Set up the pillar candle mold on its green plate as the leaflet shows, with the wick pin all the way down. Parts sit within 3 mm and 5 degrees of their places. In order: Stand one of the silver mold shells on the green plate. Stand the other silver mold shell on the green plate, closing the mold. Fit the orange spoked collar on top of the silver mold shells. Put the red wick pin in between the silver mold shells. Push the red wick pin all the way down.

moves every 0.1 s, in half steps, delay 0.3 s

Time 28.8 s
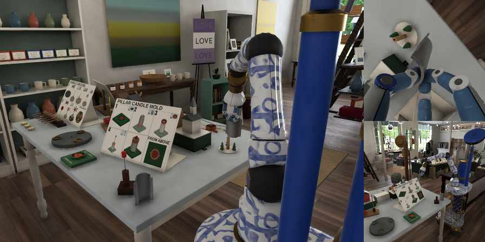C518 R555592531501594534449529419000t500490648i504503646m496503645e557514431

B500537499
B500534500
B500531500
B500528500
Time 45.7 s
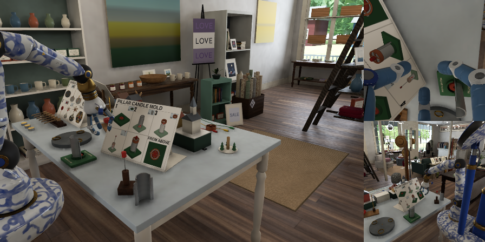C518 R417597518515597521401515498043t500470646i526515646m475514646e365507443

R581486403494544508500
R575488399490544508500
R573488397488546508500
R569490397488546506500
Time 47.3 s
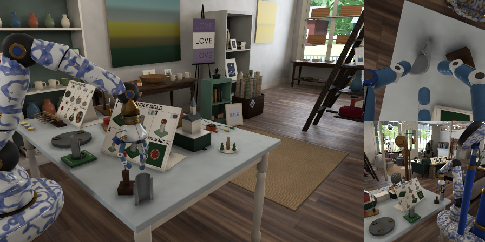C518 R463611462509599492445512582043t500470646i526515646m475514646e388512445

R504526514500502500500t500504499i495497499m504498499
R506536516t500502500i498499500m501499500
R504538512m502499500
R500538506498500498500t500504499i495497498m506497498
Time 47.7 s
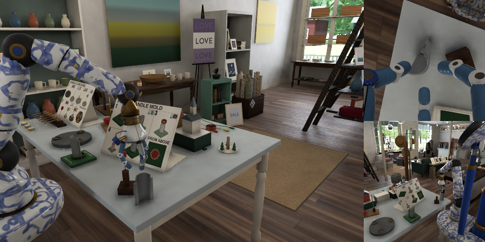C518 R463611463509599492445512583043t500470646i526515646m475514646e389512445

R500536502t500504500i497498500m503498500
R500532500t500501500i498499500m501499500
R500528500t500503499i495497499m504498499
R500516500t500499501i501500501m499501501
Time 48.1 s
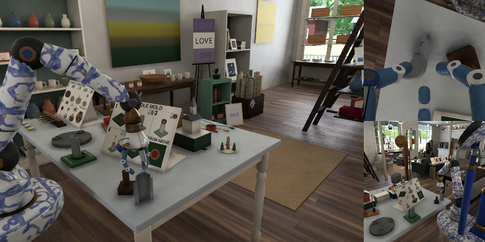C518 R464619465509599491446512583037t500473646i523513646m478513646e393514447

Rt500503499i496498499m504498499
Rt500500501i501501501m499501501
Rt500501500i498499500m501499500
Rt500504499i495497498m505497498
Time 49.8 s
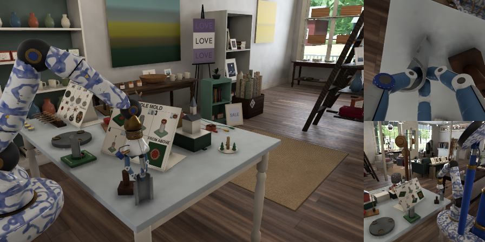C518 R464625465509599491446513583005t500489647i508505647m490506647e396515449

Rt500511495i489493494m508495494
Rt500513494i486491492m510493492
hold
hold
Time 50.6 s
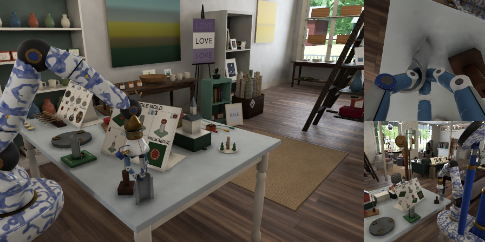C518 R464625465509599491446513583000t500491647i506505646m493504646e396515449

R500440500
R500452500
R500474500i489491492m509492493
hold
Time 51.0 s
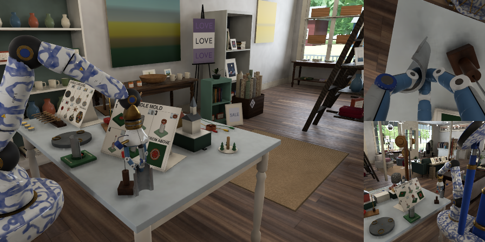C518 R464614465510599491446513583000t500491647i506505646m493504646e391513447

hold
hold
R500478500502504500500
R500452500506508498500
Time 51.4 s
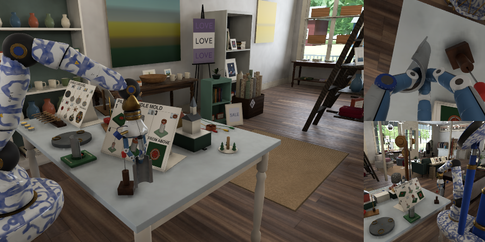C518 R463608465510599491446513583000t500491647i506504646m493504646e388512446

R500422500508514498500
R498404504510518498500
R492386514512524496500
R482380526514528496500
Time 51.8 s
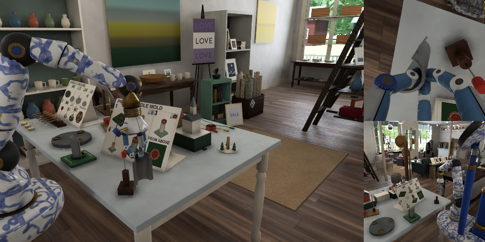C518 R463603465510599492448512585000t500491647i506504646m493504646e386511445

R464394550518534496500i489490493m508491494
R449418577522538496500
R433452597522540498500
R425480605522538500500
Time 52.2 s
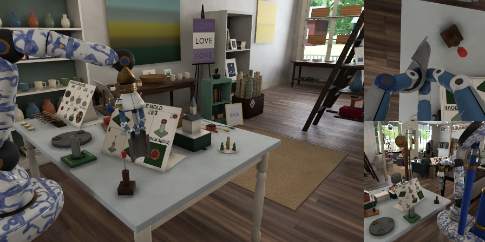C518 R462581468512599499463505593000t500491647i506504646m493504646e378508442

R423502607520534502500
R423512609518532504500
R421518605514532506500
R417520605512532508500
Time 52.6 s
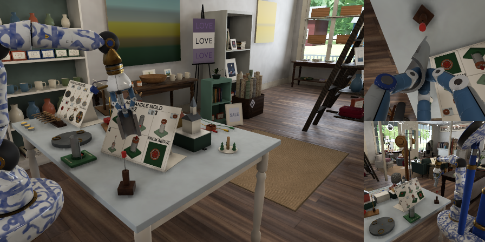C518 R449569486516598510490491599000t500491647i505504647m493503646e368507440

R413518603508532512500
R413518599506532514500
R411520595502532518500
R405518595498532520500
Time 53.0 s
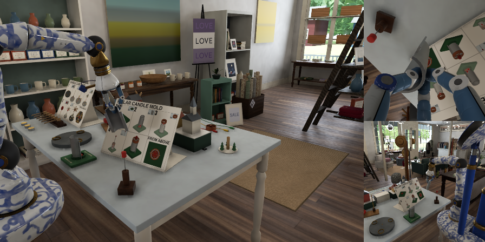C518 R432572509516597517514481597000t500491647i505504647m493503646e365506441

R405518591492532522500
R405520589490532524500
R403520589488532524500i491490492m508492494e545528578
R403522587486532524500
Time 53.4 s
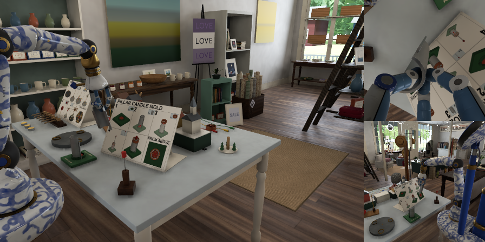C518 R412576529508599515538483591000t500491647i505504647m493503646e369508448

R417540575484530524500
R431562561484528522500
R458582534490520514500
R482592508496510506500
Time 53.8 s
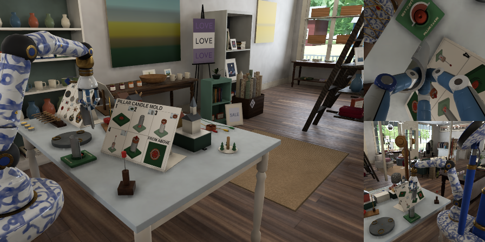C518 R392580547494600506560499580000t500491647i506504646m493503646e378513464

R494592492
R498586492
R498568494
R498548494
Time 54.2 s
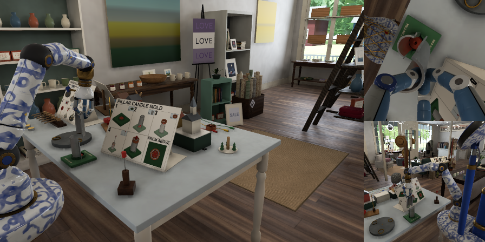C518 R381598554484599499571513569000t500491647i506504646m493503646e382520477

R500524496
R500508498
hold
R500498500
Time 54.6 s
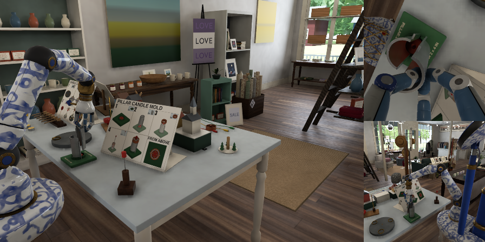C518 R380611553483599499571513570000t500491647i506504646m493503646e383522478

hold
Rt499512493i491490493m507492495
R496504494
R492510484502498502500
R490516480
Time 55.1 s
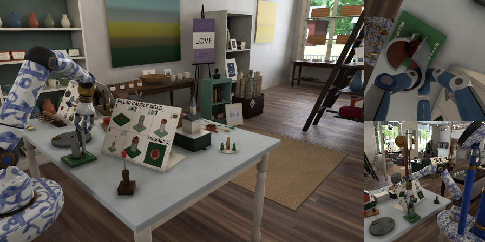C518 R380612553483599499571512570000t500491647i506504646m493503646e383521478

R492518486
R494518494
R496514496
R500512496
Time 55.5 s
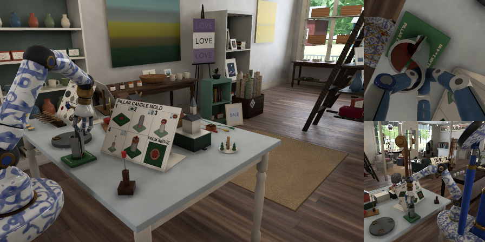C518 R379614551483599500570512570000t500490647i506504646m493503646e382520477

R504508496
R502508500496500498500i492490494
R494508506492500492500
R488510512488500488500
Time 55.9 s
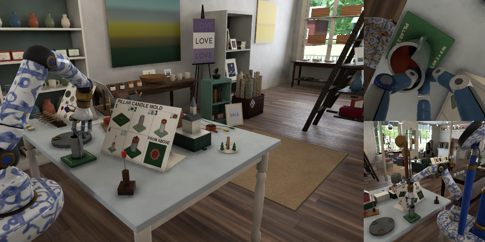C518 R378617550483598500570512570000t500490647i506504646m493503646e383521477

R488512512488500488500
R492510510492500490500
hold
hold
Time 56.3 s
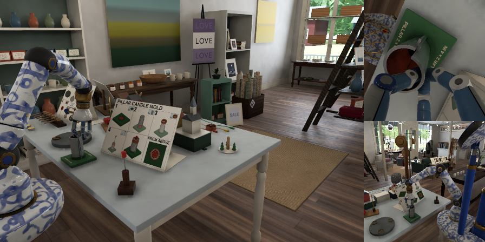C518 R378620551487599495571513570000t500490647i506503646m493503646e381523481

hold
Rt500506497i496495497m503496498
Rt500501500i499500500m501500500
Rt500499500i501500500m499501500
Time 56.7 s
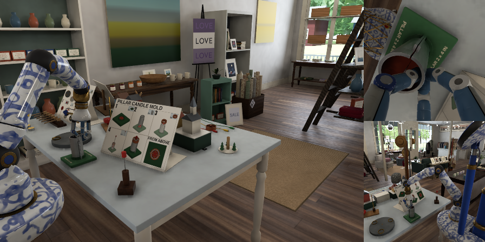C518 R377621552491599491571512569001t500490647i506503646m493503646e380524484

Rt500499500i502501500m498501500
R500502500t500498499
Rt500498500i503501500m497501500
Rt500493499i508504500m494504500
Rt500495499i507504500
Rt500497499
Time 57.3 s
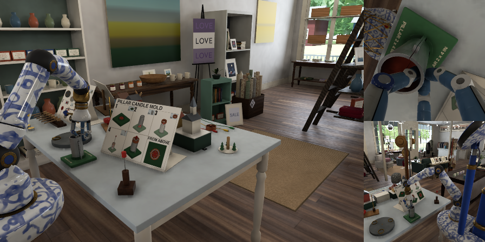C518 R377621552491599491571512569005t500487647i507505647m491504646e380524484

hold
hold
hold
R500480500t500499500i501501500m499501500
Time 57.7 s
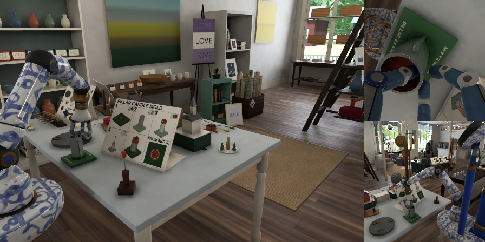C518 R377621552491599492571512569018t500482646i515508647m485508646e380524484

R500456500i502501500m498501500
R498436498504500500500
R498426494510500498500t500497500i503502500m497502500
R496414476522500494500t500492500i507504500m493504500
R494404456534500490500t500487500i511507500m489507500
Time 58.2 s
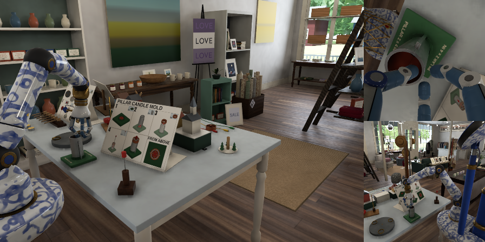C518 R377615552491599492571512569020t500482646i516509647m484509646e379523482

R491412444538502488500t500483500i515508500m485509500
R494430450536502488500t500482500i516509500m484510500
R496452466528502490500t500482500i517510500m483510500
R496466476520500494500t500484500i515509500m485509500
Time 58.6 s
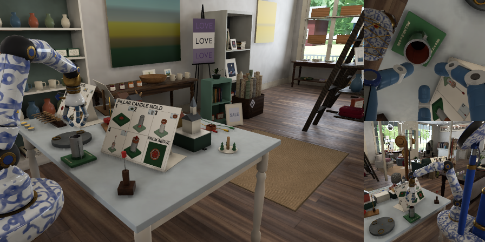C518 R376597546497599511571494570039t500472646i523514647m477514646e373513466

R498482488
R500494496502500498500m494503500
Rt500498500
hold
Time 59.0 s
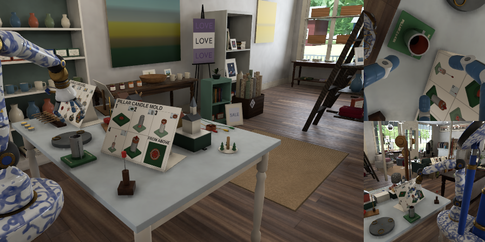C518 R375587540504595530571477567082t500451646i542524647m458525646e361507445

hold
B500496500
B499489500
B499479499
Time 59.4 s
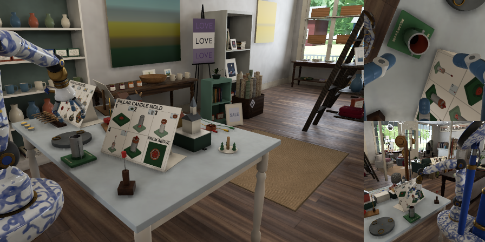C518 R375587540504595530571476566089t500447646i545526647m454526646e360506443

B498471499
B498464499
B497458499
B497452499
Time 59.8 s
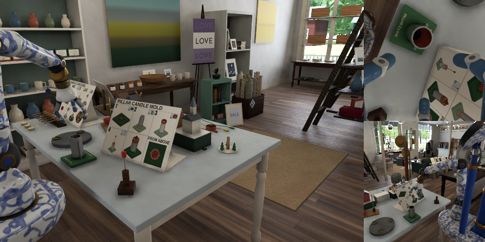C518 R379587535504595529571476566089t500447646i545526647m454526646e364506440

B496446499
B496444499
B496442498
B496441498
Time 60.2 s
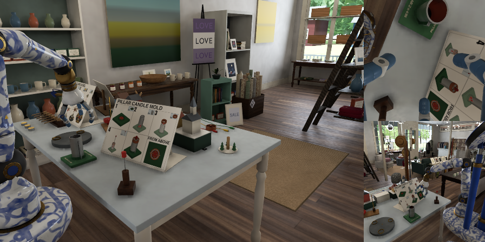C518 R394587519504595529571476566089t500447646i545526647m454526646e379506423

B496442499
B497444499
B497449499
B497453499
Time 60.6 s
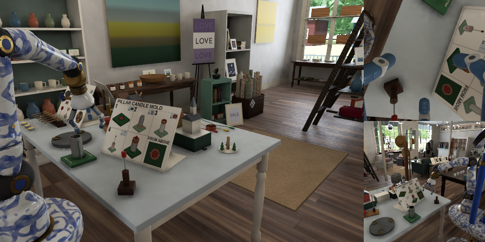C518 R408587503505595529571476566089t500447646i545526647m454526646e391506409

B497459499
B498466499
B498475499
B499482499
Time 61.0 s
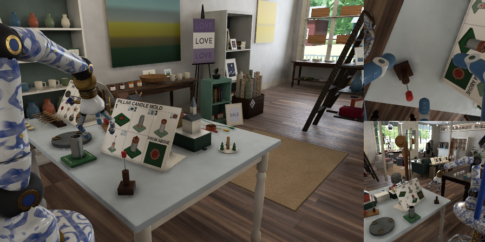C518 R422587487505595529572476566089t500447646i545526647m454526646e406506393

B499491500
B500496502
B500496507
B500491515
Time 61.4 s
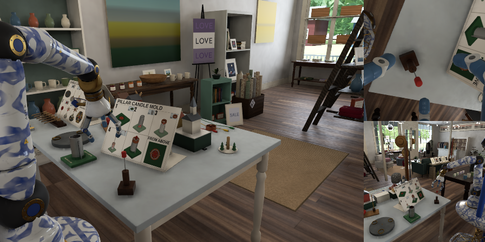C518 R429587479505595530572476565089t500447646i545526647m454526646e413506384

B500486522
B501482529
B501478535
B501473543
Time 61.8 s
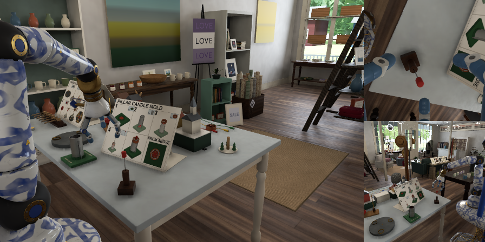C518 R428587478504595529570476568089t500447646i545526647m454526646e415506383

B501470548
B502465555
B502462559
B502459565
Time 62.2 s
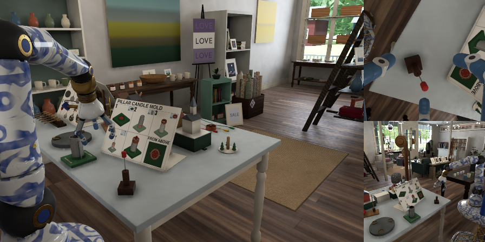C518 R422587474501595530562476575089t500447646i545526647m454526646e420506378

B503455571
B503453574
B504450578
B504449580
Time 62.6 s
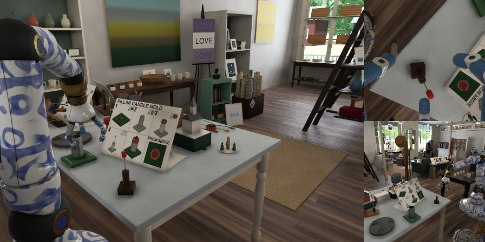C518 R415587465495595529548476585089t500447646i545526647m454526646e429506370

B504447583
R502500500 B504446586
B504446586
B504444588
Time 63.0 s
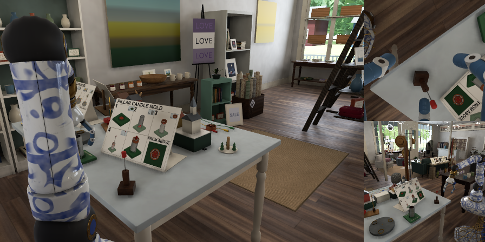C518 R408587453489596527527476593089t500447646i545526647m454526646e443506363

B504444588
B505444587
B505444587
B504447584
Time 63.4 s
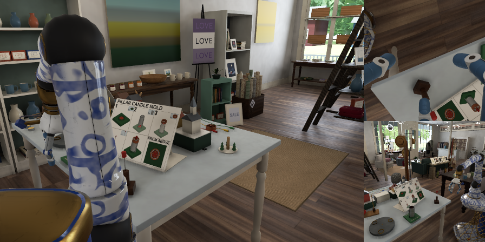C518 R405587437482595524503476597089t500447646i545526647m454526646e460506359

B504447584
B504450578
B503451577
B503454573
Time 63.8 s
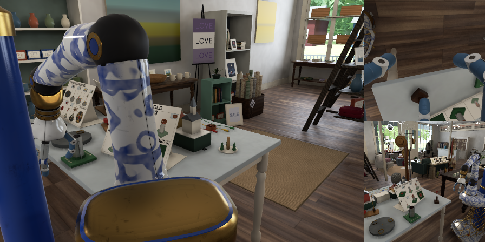C518 R405587421477595519478476595089t500447646i545526647m454526646e478506360

B503456569
B502460563
B502464557
B502467552
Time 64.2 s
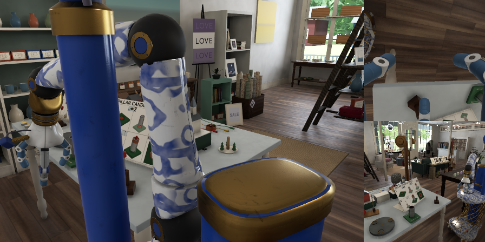C518 R408587408473595513458476588089t500447646i545526647m454526646e493506365

B501470546
B500474540
B501478534
B501484527
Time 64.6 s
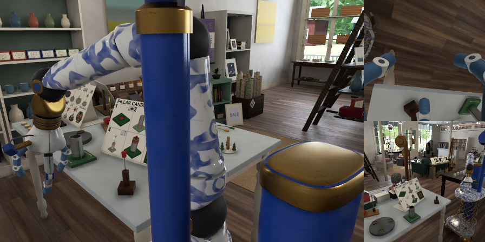C518 R412587399471595508444476580089t500447646i545526647m454526646e504506370

B500488520
B500492512
hold
hold
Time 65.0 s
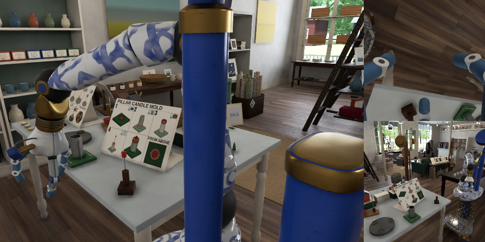C518 R415587394471595506437476574089t500447646i545526647m454526646e510506374

hold
hold
hold
hold
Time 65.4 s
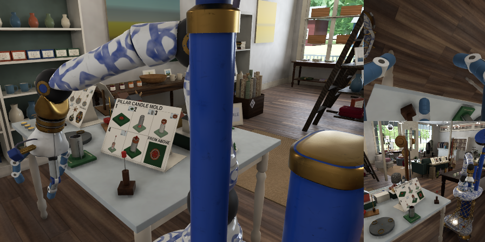C518 R416587393471595505436476573089t500447646i545526647m454526646e511506375

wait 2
B500499500
B501496500
B501491500
B501485500
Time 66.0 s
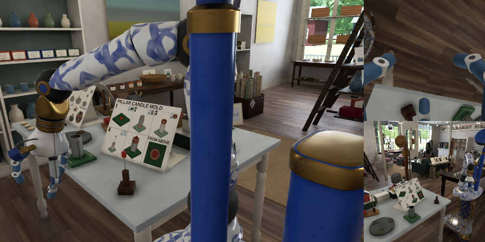C518 R416587393471595505436476573089t500447646i545526647m454526646e511506375

B502480500
B503475500
B504470500
B504465500
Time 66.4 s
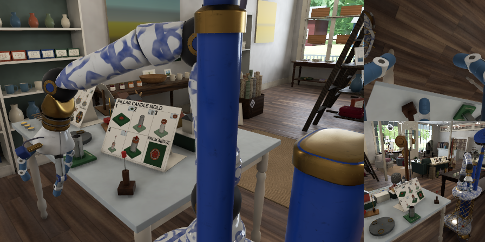C518 R419587397471595505436476573089t500447646i545526647m454526646e513506378

B504461500
B504457500
B505453500
B506449500
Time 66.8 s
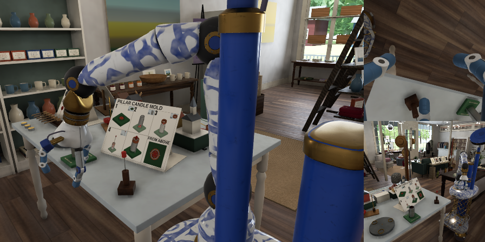C518 R427587407471595505436476573089t500447646i545526647m454526646e521506387

B506446500
B507442500
B507439500
B507436500
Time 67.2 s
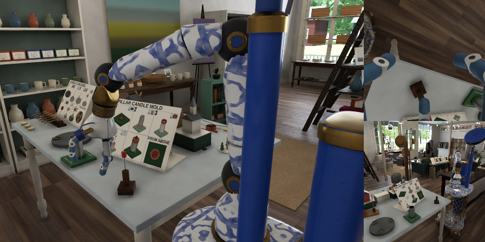C518 R440587422471595505436476573089t500447646i545526647m454526646e534506402

B507435500
B508432500
B508432500
B508429500
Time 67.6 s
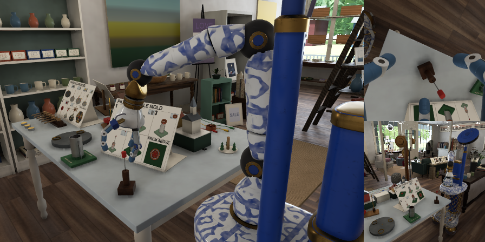C518 R457587442471595505436476573089t500447646i545526647m454526646e550506422

B508429500
B508428500
B508429500
B508429500
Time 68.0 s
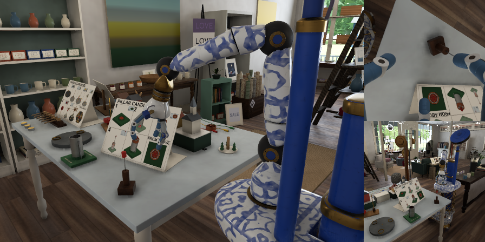C518 R476587465471595505436476573089t500447646i545526647m454526646e569506444

B508431500
B507432500
B507433500
B507436500
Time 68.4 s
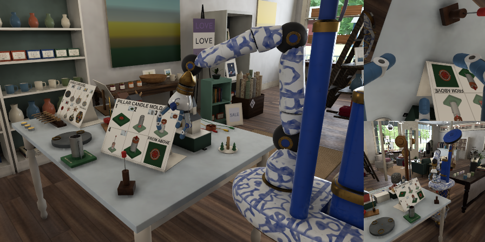C518 R495587488471595505436476573089t500447646i545526647m454526646e588506467

B507437501
B507441500
B506443500
B506446500
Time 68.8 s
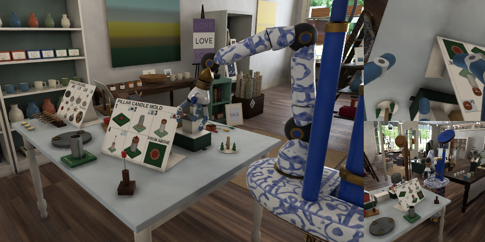C518 R513587509471595505436476573089t500447646i545526647m454526646e607506488

B506451500
B505454500
B504458500
B504462500
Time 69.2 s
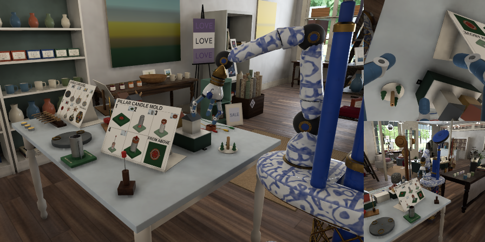C518 R529587527471595505436476573089t500447646i545526647m454526646e622506507

B504468500
B503472500
B503476500
B502482500
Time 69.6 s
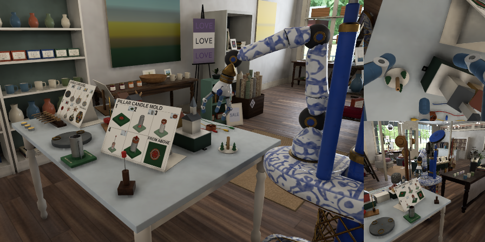C518 R540587540471595505436476573089t500447646i545526647m454526646e634506520

B502487500
B501493500
hold
hold
